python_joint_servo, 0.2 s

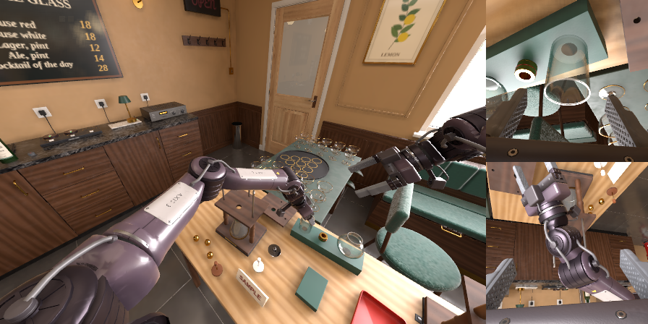R joints 114 18 -117 50 -57 70 43, 636 -59 453, -12 70 -71, -98 -17 0, 110. L joints 85 17 -109 58 -40 4 96, 696 47 162, 38 -32 -87, 65 76 0, 82. Torso joints 775. Base. Head 30 33. Camera 135 45 766, 72 42 -55, 51 -86 0
right.servo_j([1.986, 0.321, -2.047, 0.864, -0.998, 1.222, 0.750])
right.gripper.move(0.110)
left.servo_j([1.489, 0.297, -1.904, 1.017, -0.697, 0.071, 1.670])
left.gripper.move(0.082)
torso.move(0.775)
base.move(0.000, 0.000, 0.000)
head.move(0.530, 0.574)

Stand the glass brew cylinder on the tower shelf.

right.servo_j([1.986, 0.320, -2.048, 0.862, -0.997, 1.223, 0.750])
left.servo_j([1.466, 0.263, -1.908, 0.958, -0.685, 0.085, 1.655])
head.move(0.530, 0.575)
